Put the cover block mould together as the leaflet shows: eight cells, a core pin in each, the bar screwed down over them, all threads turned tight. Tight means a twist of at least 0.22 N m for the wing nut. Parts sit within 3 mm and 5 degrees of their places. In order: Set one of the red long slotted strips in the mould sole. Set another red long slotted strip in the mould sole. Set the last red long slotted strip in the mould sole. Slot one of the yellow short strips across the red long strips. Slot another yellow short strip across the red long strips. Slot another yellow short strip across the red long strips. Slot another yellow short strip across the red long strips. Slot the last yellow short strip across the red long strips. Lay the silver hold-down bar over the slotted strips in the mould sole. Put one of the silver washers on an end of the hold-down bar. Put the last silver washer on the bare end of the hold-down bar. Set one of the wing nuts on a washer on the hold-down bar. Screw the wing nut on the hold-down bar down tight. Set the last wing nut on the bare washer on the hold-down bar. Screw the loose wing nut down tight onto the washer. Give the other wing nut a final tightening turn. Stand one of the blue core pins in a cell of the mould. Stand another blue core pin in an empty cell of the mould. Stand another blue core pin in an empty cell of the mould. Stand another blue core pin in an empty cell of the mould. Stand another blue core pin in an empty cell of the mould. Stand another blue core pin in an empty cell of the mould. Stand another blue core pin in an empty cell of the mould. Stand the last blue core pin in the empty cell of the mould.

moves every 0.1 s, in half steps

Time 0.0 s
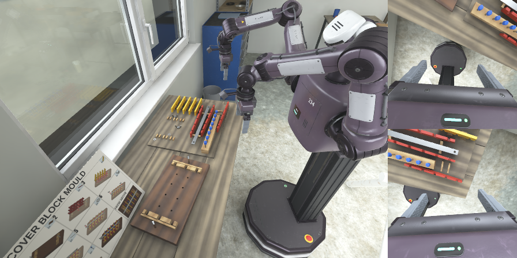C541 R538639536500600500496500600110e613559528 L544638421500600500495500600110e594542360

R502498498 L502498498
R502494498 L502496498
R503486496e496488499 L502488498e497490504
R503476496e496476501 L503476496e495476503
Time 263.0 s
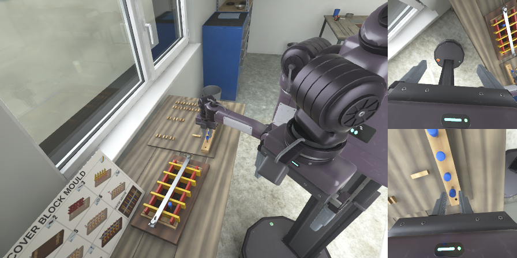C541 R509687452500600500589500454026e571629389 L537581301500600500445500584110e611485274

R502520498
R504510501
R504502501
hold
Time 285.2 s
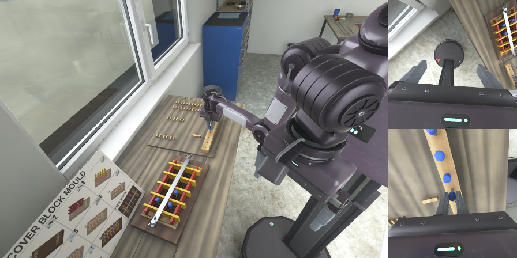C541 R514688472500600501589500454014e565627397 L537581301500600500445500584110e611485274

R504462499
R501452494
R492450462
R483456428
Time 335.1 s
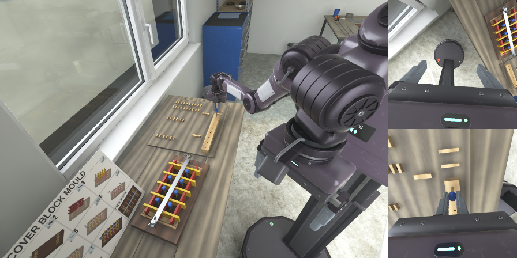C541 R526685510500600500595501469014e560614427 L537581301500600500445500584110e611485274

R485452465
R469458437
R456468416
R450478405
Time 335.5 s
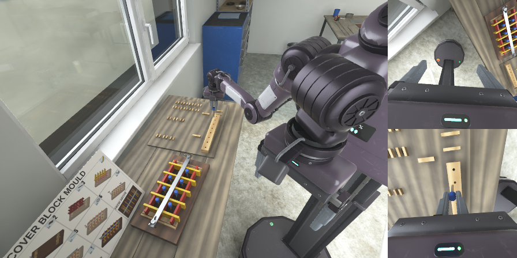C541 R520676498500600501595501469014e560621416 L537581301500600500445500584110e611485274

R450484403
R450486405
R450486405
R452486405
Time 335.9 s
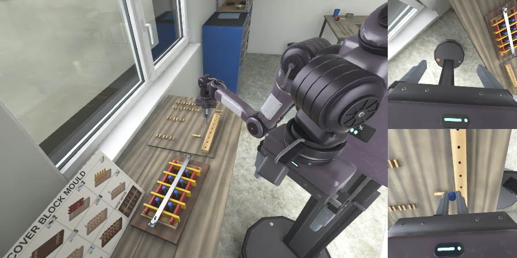C541 R508673476500600501595500469014e561626403 L537581301500600500445500584110e611485274

R450486403
R450486403
R450486405
R450486405
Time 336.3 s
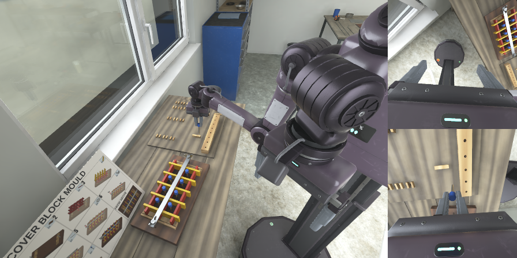C541 R496670455500600501595500469014e563627394 L537581301500600500445500584110e611485274

R450486403e498504475
R452484405
R452484403
R450484405
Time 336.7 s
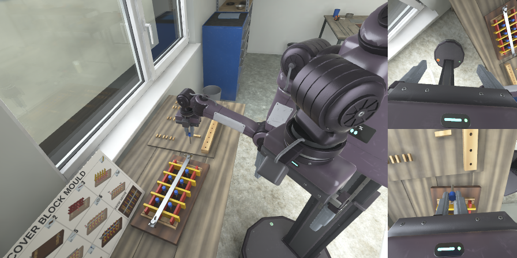C541 R485667434500600501595500469014e563628390 L537581301500600500445500584110e611485274

R450486405
R450488405
R452502407
R457520414
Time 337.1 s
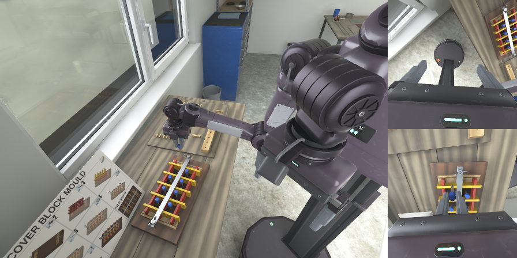C541 R473666413500600501595500469014e560628389 L537581301500600500445500584110e611485274

R469548437
R483570465
R494566485
R501550496
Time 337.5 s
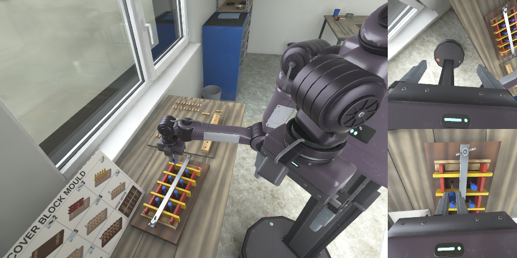C541 R468679403500600500595500469014e558627388 L537581301500600500445500584110e611485274

R504532501
R504520501
R502510500
R502506500
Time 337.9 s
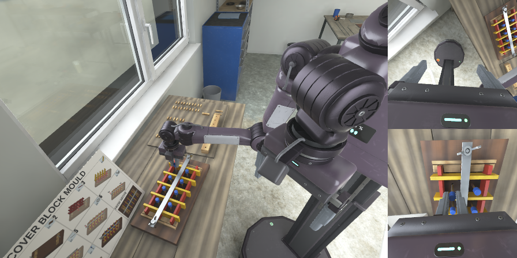C541 R468684403500600500595500469014e558627388 L537581301500600500445500584110e611485274

R502504500
hold
hold
hold
R504500499
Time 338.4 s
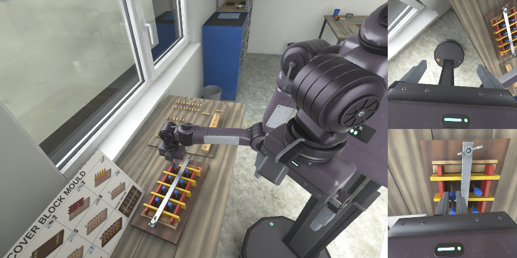C541 R468685403500600500595500469014e558627388 L537581301500600500445500584110e611485274

R505502497
R505504497
R502504498
R502506500
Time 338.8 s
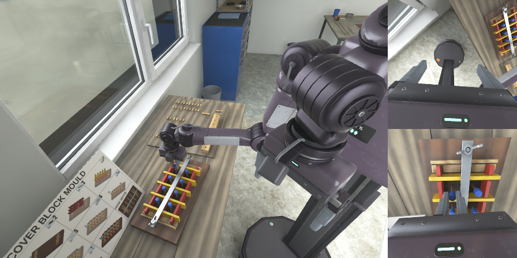C541 R468687403500600500595500469014e558627387 L537581301500600500445500584110e611485274

R502504500
R502502500
hold
hold
hold
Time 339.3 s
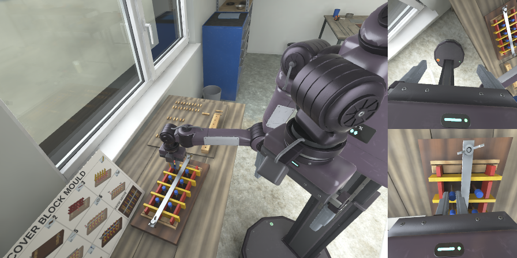C541 R468688403500600500595500469014e558627387 L537581301500600500445500584110e611485274

R502504498
R502508498
R504508501
R502504500500500500510
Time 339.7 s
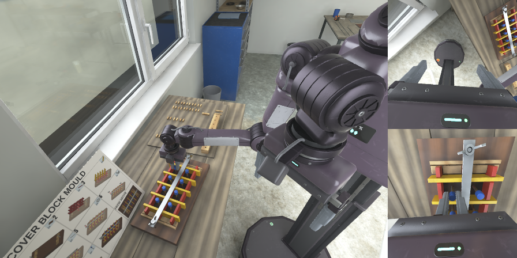C541 R468689403500600500595500469014e558627387 L537581301500600500445500584110e611485274

R502502498500500500504
hold
hold
R504496501500500500506
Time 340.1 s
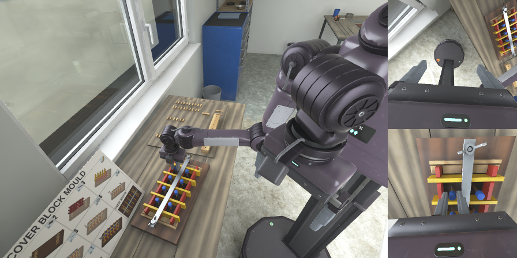C541 R468690403500600500595500469018e558627387 L537581301500600500445500584110e611485274

hold
hold
hold
hold
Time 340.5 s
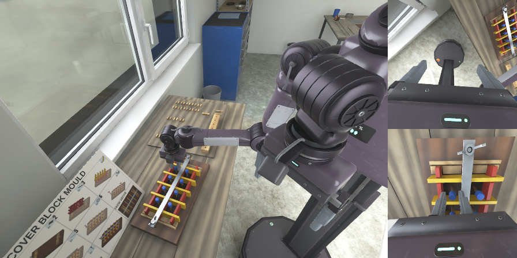C541 R468690403500600500595500469026e558627387 L537581301500600500445500584110e611485274

R502498498
R502496498
R502486498
R505474497500500500534
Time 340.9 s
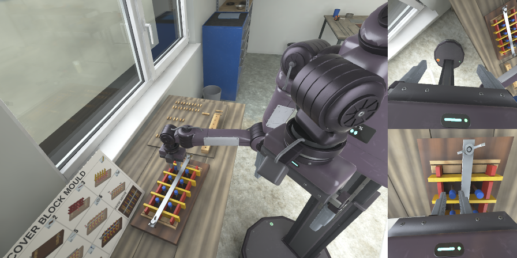C541 R468688403500600500595500469033e558627387 L537581301500600500445500584110e611485274

R519462481
R537456459
R552460437
R562468427
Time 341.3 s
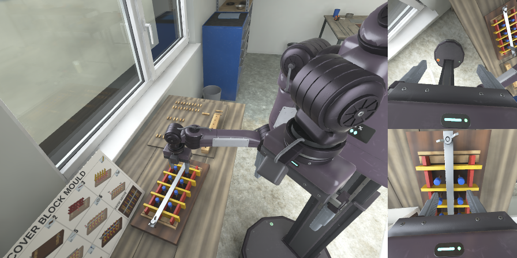C541 R477679392500600500595500469060e566629386 L537581301500600500445500584110e611485274

R567472421
R567474421e557500499
R565474421
R565476421
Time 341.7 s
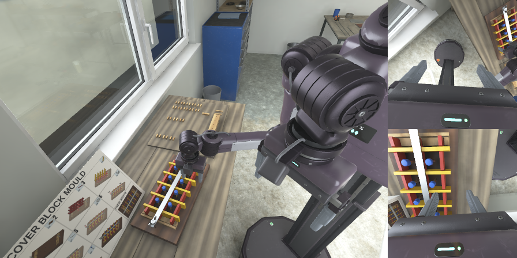C541 R491674375500600500595500469060e579629387 L537581301500600500445500584110e611485274

R562478429
R554478438
R540484454
R525490470
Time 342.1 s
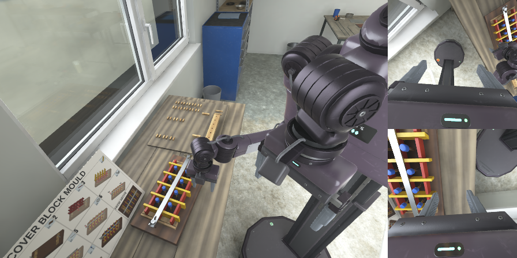C541 R501670363500600500595500469060e586628392 L538581301500600500445500584110e611485274

R512494486
R505498495
hold
hold
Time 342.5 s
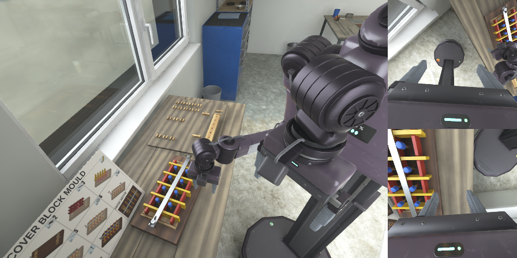C541 R502670362500600500595500469060e586627393 L537581301500600500445500584110e611485274

hold
hold
hold
hold
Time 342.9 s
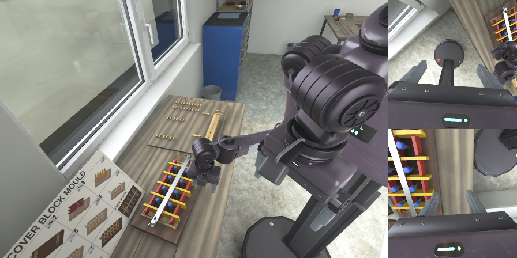C541 R502670362500600500595500469060e586627393 L537581301500600500445500584110e611485274

hold
hold
hold
hold
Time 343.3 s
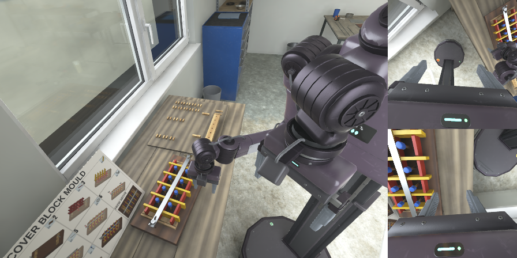C541 R502670362500600500595500469060e586627393 L537581301500600500445500584110e611485274

done
